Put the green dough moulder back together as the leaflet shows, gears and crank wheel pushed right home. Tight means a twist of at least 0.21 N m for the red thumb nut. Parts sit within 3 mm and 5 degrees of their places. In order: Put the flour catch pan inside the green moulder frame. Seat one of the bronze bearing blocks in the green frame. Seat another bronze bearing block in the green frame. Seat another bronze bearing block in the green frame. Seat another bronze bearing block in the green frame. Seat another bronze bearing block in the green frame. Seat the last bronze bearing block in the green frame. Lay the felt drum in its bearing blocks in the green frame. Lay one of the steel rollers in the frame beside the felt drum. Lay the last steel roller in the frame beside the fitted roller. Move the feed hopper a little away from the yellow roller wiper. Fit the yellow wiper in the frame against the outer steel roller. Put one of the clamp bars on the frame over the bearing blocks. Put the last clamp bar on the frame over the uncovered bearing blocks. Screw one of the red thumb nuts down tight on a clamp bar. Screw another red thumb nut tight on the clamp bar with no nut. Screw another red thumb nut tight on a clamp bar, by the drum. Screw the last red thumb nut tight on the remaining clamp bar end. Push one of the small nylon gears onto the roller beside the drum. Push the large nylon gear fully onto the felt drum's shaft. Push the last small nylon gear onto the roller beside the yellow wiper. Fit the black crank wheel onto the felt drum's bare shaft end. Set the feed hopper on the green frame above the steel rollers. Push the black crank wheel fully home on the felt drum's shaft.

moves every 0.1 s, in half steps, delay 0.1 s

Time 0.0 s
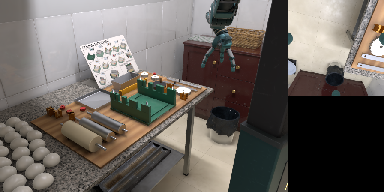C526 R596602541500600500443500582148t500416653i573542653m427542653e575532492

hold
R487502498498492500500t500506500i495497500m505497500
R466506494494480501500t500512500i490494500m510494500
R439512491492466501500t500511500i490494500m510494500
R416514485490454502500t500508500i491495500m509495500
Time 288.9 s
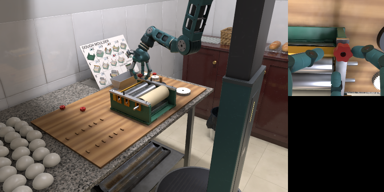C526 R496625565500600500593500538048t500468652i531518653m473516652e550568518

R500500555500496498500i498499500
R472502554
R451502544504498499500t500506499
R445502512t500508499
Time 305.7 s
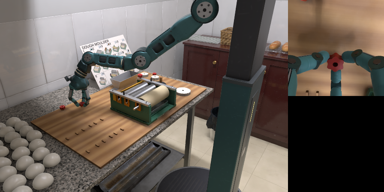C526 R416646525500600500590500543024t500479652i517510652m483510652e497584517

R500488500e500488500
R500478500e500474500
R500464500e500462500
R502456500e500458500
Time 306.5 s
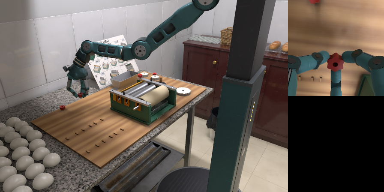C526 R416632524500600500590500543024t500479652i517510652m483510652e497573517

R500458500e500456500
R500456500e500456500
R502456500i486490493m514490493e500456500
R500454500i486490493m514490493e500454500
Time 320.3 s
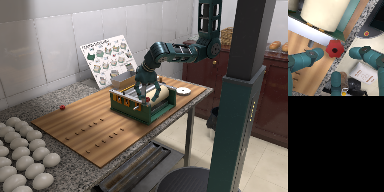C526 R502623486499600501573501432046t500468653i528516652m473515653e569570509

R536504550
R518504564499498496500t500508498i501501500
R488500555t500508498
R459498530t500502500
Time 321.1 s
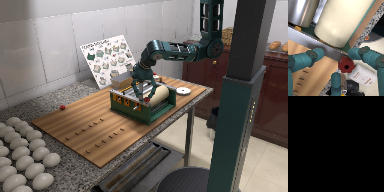C526 R496623494500600501576500435047t500469652i528516652m472516652e572569507

R526498446
R545498459498498502500i492495499m499501500
R554500486i492495499
R546502520498498498500i497499500
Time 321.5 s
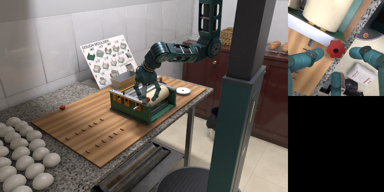C526 R502623486499600501577501436047t500468652i528516652m473516652e570570509

R534502551i501500500
R517504566499500496500t500507498
R490500557t500508498
R461498530500498500500t500502500
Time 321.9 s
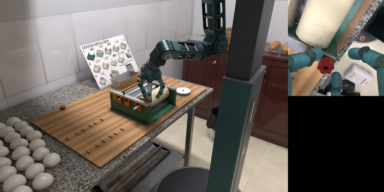C526 R506623496500600500578500437047t500468652i528516652m473516652e579568513

R440500503502498502500m502499500
R437502479m508495499
R458502459502498500500t500499500m508495499
R495500450m503498500
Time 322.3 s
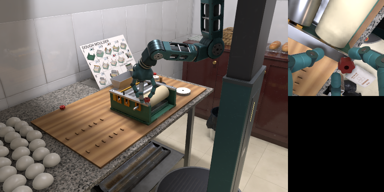C526 R496623494500600500579500438047t500469653i528516652m472516653e573569508

R527498448m500500499
R547500460498500502500i492495499m499501500
R554500484498498500500i491495498
R546502520i497498499
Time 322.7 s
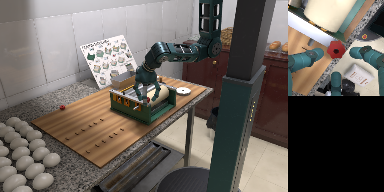C526 R503623486499600501580501440048t500466653i527516652m473516652e573569511

R534502549500498498500
R516504564t500507498i501501500
R488500557500498500500t500508498
R461498530t500503500
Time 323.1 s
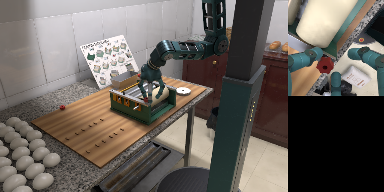C526 R505623497500600500581500441047t500468652i527516652m471517653e580568511

R442500503t500500501
R437500477502500502500m507496499
R456502460500498500500t500499500m508495498
R493502451m503498499
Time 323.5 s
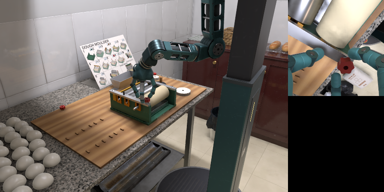C526 R496623494500600500582500442047t500469653i527516652m471516653e573569508

R527498448498498500500i498499500
R549500458i492496499m499500500
R554500484i492495499
R546502520500498500500i497498499
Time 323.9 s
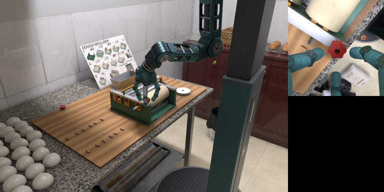C526 R502623486500600500583501444047t500468652i528516652m473516652e571569510

R532502549
R514504564t500506498i501500500
R492500554500500498500t500508498
R476498513500498500500t500503499
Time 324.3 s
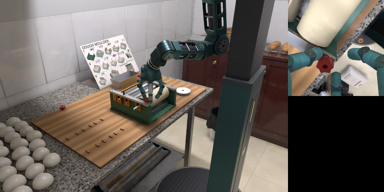C526 R505624497500600500583500445046t500468652i527516652m472516652e581567512

R472500469t500500501
R473500464t500499501
hold
hold
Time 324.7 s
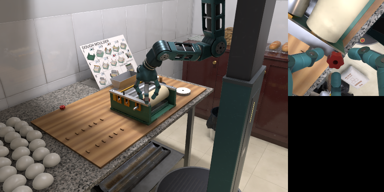C526 R501624492500600500584500445046t500468653i527516652m472516652e576569510

R504498501
R502498500
R485500497
R468502494
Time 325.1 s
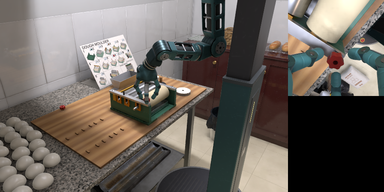C526 R500623492500600500584500445046t500468653i527516652m472516652e575569510

R477502478500498500500
R501500461
R531498468
R551500490500498500500i494497499
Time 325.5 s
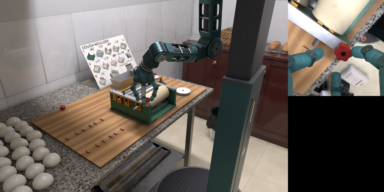C526 R500623486500600500584500446048t500468653i530517653m472516652e572569510

R549502523i497498500
R533500547500498500500i499500500
R514502561
R486500556500498498500t500508498
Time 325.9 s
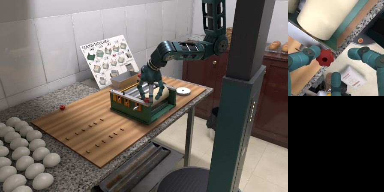C526 R506624494500600500585500447048t500466653i527516652m472516652e581567513

R459500532500498500500t500503499
R444500505
R441500477502498502500t500499500
R458502459m508495499
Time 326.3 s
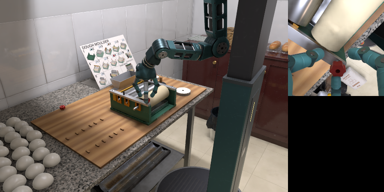C526 R499623496500600500586500449050t500469652i527516652m467519653e577568509

R492502449
R525500450m501499500
R547500460496498503500
R556500485i492495498
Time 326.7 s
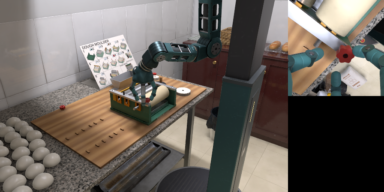C526 R498624488500600501586500450050t500468652i533519653m473515652e571569509

R548500519
R531500547500500498500i499500500
R512504565501500496500t500506499
R489502559t500509498
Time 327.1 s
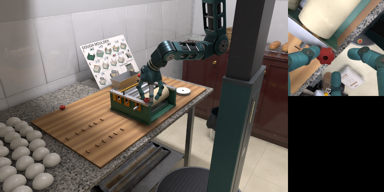C526 R506624494500600500587500451047t500466653i527516652m473515652e582567513

R461498532500498500500t500504499
R443498503t500500501
R438500475t500499501
R455502458502500502500t500499500m508495498
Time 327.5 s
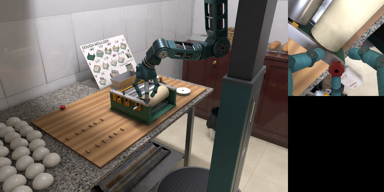C526 R499623496500600500588500452050t500469653i527516652m467519654e578568509

R491502451500498500500m504498499
R523498451m501500500
R550498462
R558500483498500502500i491495498
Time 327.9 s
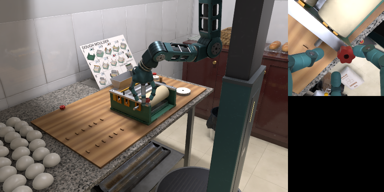C526 R498624488500600500588500453050t500468652i533519654m473516652e572569509

R548502517500498500500
R529502545i499499500
R510504565
R489502561500500498500t500508499
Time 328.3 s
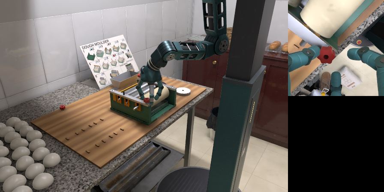C526 R506624492500600500589500455049t500463653i526515652m473516653e580567514

R464498533t500504499i501501500
R446500504500498500500t500501500
R438500475502498502500t500499500
R451502458m508495498
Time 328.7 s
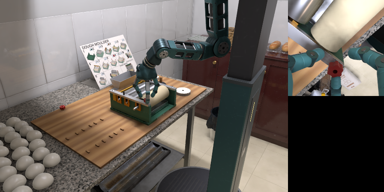C526 R499624496500600499590500456051t500469652i528516652m466520654e579568509

R488502449500498500500
R523498451m501499500
R551498460i493496499
R560498483498500502500i490494498
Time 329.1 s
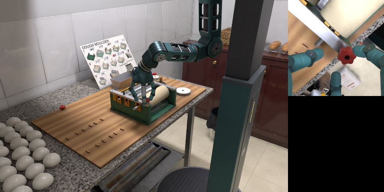C526 R498624488500600500590500457051t500468652i534520654m473516652e572569509

R550502517i494497499
R529502545500498500500i499499500
R511504567i501501500
R495504570t500507499
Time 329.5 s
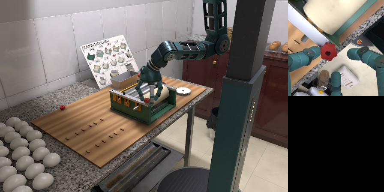C526 R505624493500600500591500459048t500465653i526515652m473516653e583567513

R477498527t500505499
R470498481500500500500t500501500
R475500466
R487500474t500499500m501499499
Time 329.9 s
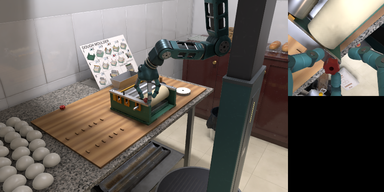C526 R501624493499600500591500459046t500469653i527516652m472516653e579568510

hold
hold
R504498501
hold
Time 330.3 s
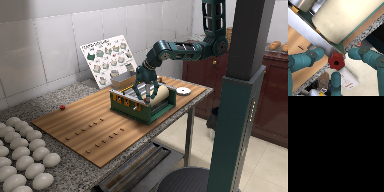C526 R501624492500600500591500458046t500468652i527516652m473516652e578568511

R497500496500496500500t500502500i499499500m501499500
R498502498502474500500t500505500i496498500m504498500
R500502500502450500500
R500500502500458500500t500505500i496498500m504498500
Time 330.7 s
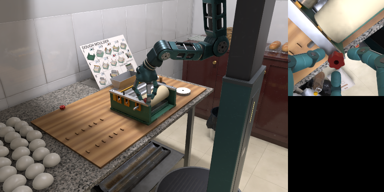C526 R501624492500600501597500476039t500473652i525514652m475514652e580568511

Rt500505500i496498500m504498500
Rt500505500i496498500m504498500
Rt500505500i496498500m504498500
Rt500501500i496498500m504498500
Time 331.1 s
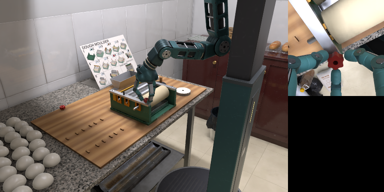C526 R501624492500600500599500484029t500478653i520512652m480512652e581567510

Rt500499500i496498500m504498500
R502500500500512500500t500505498i495497498m505497498
R502500500500528500500t500516493i482490490m518490490
R500502500500544500500t500526487i471483480m529483480
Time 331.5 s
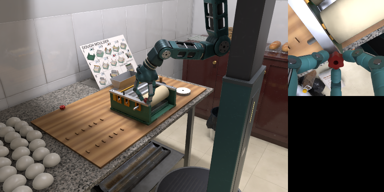C526 R501624492500600500597500478026t500478652i518511652m482511652e581568510

R500500500500554500500t500529484i468481476m532481476
R500498500500556500500t500527484
R500498500500556500500
R502498500500556500500
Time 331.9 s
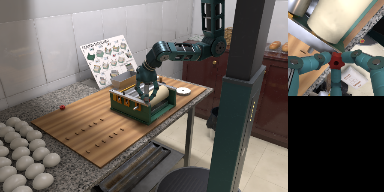C526 R501624492500600500579500439020t500482651i516509651m484509651e575569510

R502498500500554500500t500525485
R500498498500550500500
R500498498500544500500
R500498498500530500500
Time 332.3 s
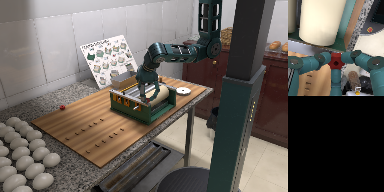C526 R501624492499600500556501417019t500482651i516509651m484509651e570570508

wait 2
Rt500520489i475486484m525486484
Rt500508496i490494495m510494495
Rt500499500i500500501m500500501
Rt500499500i501500500m499500500
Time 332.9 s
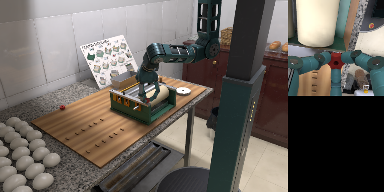C526 R501624492499600500549501413020t500482651i516509651m484509651e568570507

Rt500499500i501501500m499501500
Rt500499499i501501499m498501499
Rt500496499i504502499m496503499
Rt500491500i508505500m493504500
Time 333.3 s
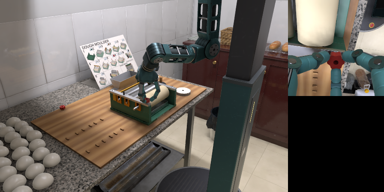C526 R501624492499600500548501412025t500479652i518511652m482510651e568570507

Rt500492501i507504501m493504501
hold
R500498502
R499486504m499501501
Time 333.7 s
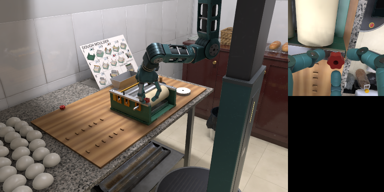C526 R501624492499600500548501412042t500470652i525515652m475514652e568570507

R493470507500502498500
R481452518502504498500
R468442533504506497500
R454438547505506495500
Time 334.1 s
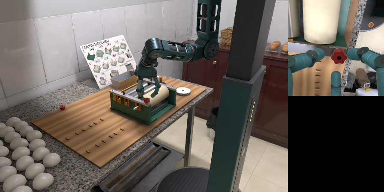C526 R499618494500600500547500412043t500470652i526515652m474515653e566570506

R444436557505508495500
R439434563505508495500
R439434566505508495500
R442436568505508495500
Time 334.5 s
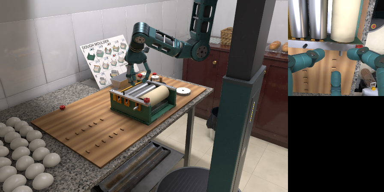C526 R487603507504600503542501409043t500470652i526515652m474515653e549570501

R442434568503508495500
R444434570502506498500
R446434569502506498500
R446432571502506498500
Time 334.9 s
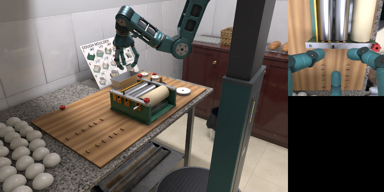C526 R476590520507600504537501407043t500470652i526515652m474515653e535567503

R448432571502504500500
R448432571500504500500
R450432571500504500500
R453430572498504500500
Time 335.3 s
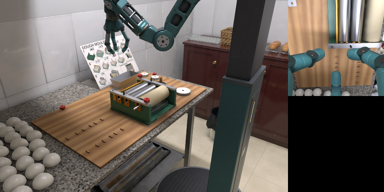C526 R463574537509600504533501406043t500470652i526515652m474515653e514556511

R455428572498504502500
R455428572
R457428571499502504500
R457428571
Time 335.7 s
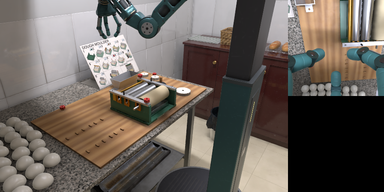C526 R455561551508600503531500405043t500470652i526515652m474515653e503547519

R459428573499502504500
R459426573499502506500
R463426572499500506500
R464428570499500506500
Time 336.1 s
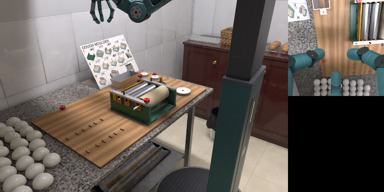C526 R445543568505600501530499405043t500470652i526515652m474515653e492527533

R468432565500500508500
R474442554
R479456541501500506500
R488476523
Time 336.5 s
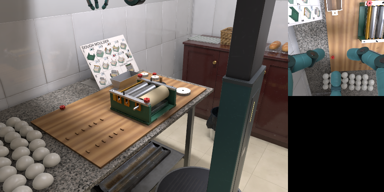C526 R438530581502600500530499405043t500470652i526515652m474515653e488512541

R497492507
R500498500
hold
hold
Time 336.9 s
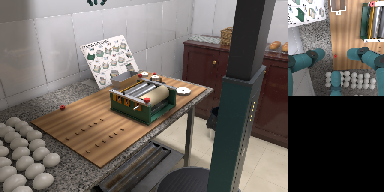C526 R437528583500600500530500405043t500470652i526515652m474515653e488511541

hold
R500502500
R500506500
R500512500e500514500
R500520500e500522500
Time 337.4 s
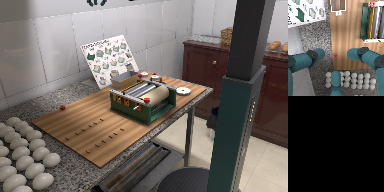C526 R437529583500600500530500405043t500470652i526515652m474515653e488512541

R500528500e500530500
R500534500e500534500
R500542500e500542500
R500546500e500546500
